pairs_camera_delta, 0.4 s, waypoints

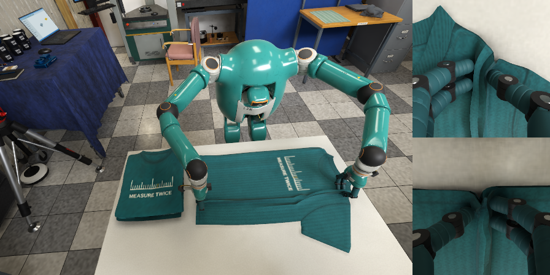R -19 275 869, 6 70 71, -7 -71 70, 16, tips 0 -16 146, 12 17 146, -12 16 147. L 586 228 870, 6 70 72, 6 71 -70, 13, tips 0 14 146, 12 -16 146, -12 -17 146. Base. Camera 829, -6 -70 -71

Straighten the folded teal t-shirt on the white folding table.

R: position x=-1 y=-3 z=+7 rotation rx=+0.3 ry=-0.1 rz=+0.1 grip=-14 thumb thumb_x=+0 thumb_y=+8 thumb_z=+0 index index_x=+0 index_y=-7 index_z=+0 middle middle_x=+0 middle_y=-7 middle_z=+0 | L: position x=+1 y=-2 z=+6 rotation rx=+0.0 ry=+0.1 rz=-0.1 grip=-13 thumb thumb_x=+0 thumb_y=-8 thumb_z=+0 index index_x=+0 index_y=+7 index_z=+1 middle middle_x=+0 middle_y=+7 middle_z=+1 | base forward=+0 left=+0 turn_left=+0.0
